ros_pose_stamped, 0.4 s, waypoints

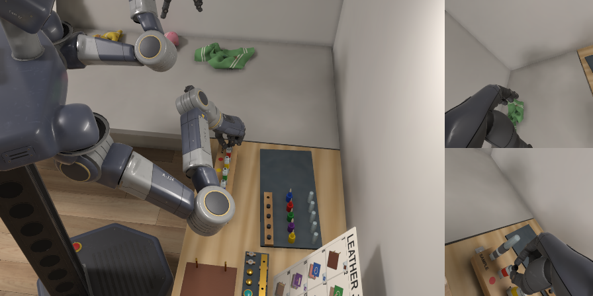R 485 -84 115, 0 0 -100, 100 -2 0, 3, tips 15 34 124, 16 59 125, 7 45 63, -10 42 56, -22 42 51. L 478 263 381, 0 0 -100, -100 0 0, 96, tips 15 12 123, 21 -106 124, 4 -106 125, -13 -107 122, -28 -104 102. Base. Camera 97 -908 1041, 28 63 -72, 91 -40 0
right_pose: {position: {x: 0.4851, y: -0.0840, z: 0.1151}, orientation: {x: -0.713, y: -0.701, z: 0.002, w: 0.001}}
right_gripper: {position: 0.0030}
right_thumb: {thumb_x: 0.0151, thumb_y: 0.0340, thumb_z: 0.1237}
right_index: {index_x: 0.0160, index_y: 0.0589, index_z: 0.1245}
right_middle: {middle_x: 0.0066, middle_y: 0.0450, middle_z: 0.0632}
right_ring: {ring_x: -0.0104, ring_y: 0.0425, ring_z: 0.0561}
right_little: {little_x: -0.0218, little_y: 0.0418, little_z: 0.0513}
left_pose: {position: {x: 0.4776, y: 0.2628, z: 0.3813}, orientation: {x: 0.707, y: -0.707, z: 0.000, w: 0.000}}
left_gripper: {position: 0.0960}
left_thumb: {thumb_x: 0.0151, thumb_y: 0.0120, thumb_z: 0.1231}
left_index: {index_x: 0.0211, index_y: -0.1057, index_z: 0.1242}
left_middle: {middle_x: 0.0040, middle_y: -0.1062, middle_z: 0.1253}
left_ring: {ring_x: -0.0125, ring_y: -0.1069, ring_z: 0.1215}
left_little: {little_x: -0.0281, little_y: -0.1044, little_z: 0.1022}
base: {forward: 0.0000, left: 0.0000, turn_left: 0.000}

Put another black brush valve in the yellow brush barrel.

right_pose: {position: {x: 0.4851, y: -0.0840, z: 0.1149}, orientation: {x: -0.713, y: -0.701, z: 0.002, w: 0.001}}
right_gripper: {position: 0.0087}
right_thumb: {thumb_x: 0.0150, thumb_y: 0.0292, thumb_z: 0.1237}
right_index: {index_x: 0.0150, index_y: 0.0637, index_z: 0.1245}
right_middle: {middle_x: 0.0066, middle_y: 0.0430, middle_z: 0.0672}
right_ring: {ring_x: -0.0104, ring_y: 0.0425, ring_z: 0.0591}
right_little: {little_x: -0.0208, little_y: 0.0398, little_z: 0.0543}
base: {forward: 0.0001, left: 0.0000, turn_left: 0.000}
